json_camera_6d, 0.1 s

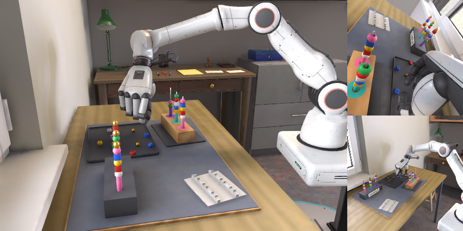R -98 25 1025, 1 94 35, -13 35 -93, 6, tips 24 47 155, 25 87 157, 9 61 105, -14 57 94, -30 56 84. Base. Camera 427, 0 -94 -33
{"arm": {"position": [-0.098, 0.025, 1.025], "rotation": [0.991, 0.037, -0.129, -0.134, 0.351, -0.927], "gripper": 0.006, "thumb": [0.024, 0.047, 0.155], "index": [0.025, 0.087, 0.157], "middle": [0.009, 0.061, 0.105], "ring": [-0.014, 0.057, 0.094], "little": [-0.030, 0.056, 0.084]}, "base": [0.000, 0.000, 0.000]}

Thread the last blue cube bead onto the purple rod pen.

{"arm": {"position": [-0.104, 0.043, 1.023], "rotation": [1.000, 0.007, -0.030, -0.031, 0.333, -0.942], "gripper": 0.006, "thumb": [0.024, 0.046, 0.154], "index": [0.025, 0.087, 0.157], "middle": [0.009, 0.062, 0.105], "ring": [-0.014, 0.058, 0.093], "little": [-0.030, 0.056, 0.084]}, "base": [0.000, 0.000, 0.000]}
